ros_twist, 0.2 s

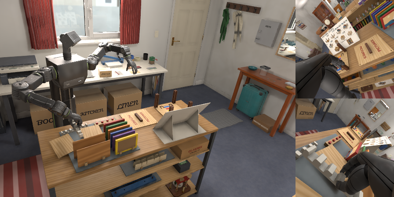R 530 -250 172, 0 0 -100, 17 99 0, 17, tips 13 22 105, 17 52 106, 4 53 105, -10 49 102, -23 48 92. L 316 473 316, 0 0 -100, -100 0 0, 81, tips 13 10 103, 18 -89 104, 3 -90 105, -11 -90 102, -24 -88 86. Base. Camera 1624 -864 1079, -55 68 -48, 75 66 9

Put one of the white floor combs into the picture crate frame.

right_twist: {linear: {x: -0.002, y: 0.000, z: 0.066}, angular: {x: 0.00, y: -0.02, z: 0.04}}
right_gripper: {position: 0.002}
right_thumb: {thumb_x: 0.000, thumb_y: 0.000, thumb_z: 0.000}
right_index: {index_x: 0.000, index_y: 0.000, index_z: 0.000}
right_middle: {middle_x: 0.000, middle_y: 0.000, middle_z: 0.000}
right_ring: {ring_x: 0.000, ring_y: 0.000, ring_z: 0.000}
right_little: {little_x: 0.000, little_y: 0.000, little_z: 0.000}
left_twist: {linear: {x: 0.000, y: 0.000, z: 0.000}, angular: {x: 0.00, y: 0.00, z: 0.00}}
left_gripper: {position: 0.081}
left_thumb: {thumb_x: 0.000, thumb_y: 0.000, thumb_z: 0.000}
left_index: {index_x: 0.000, index_y: 0.000, index_z: 0.000}
left_middle: {middle_x: 0.000, middle_y: 0.000, middle_z: 0.000}
left_ring: {ring_x: 0.000, ring_y: 0.000, ring_z: 0.000}
left_little: {little_x: 0.000, little_y: 0.000, little_z: 0.000}
cmd_vel: {linear: {x: 0.000, y: 0.000}, angular: {z: 0.00}}
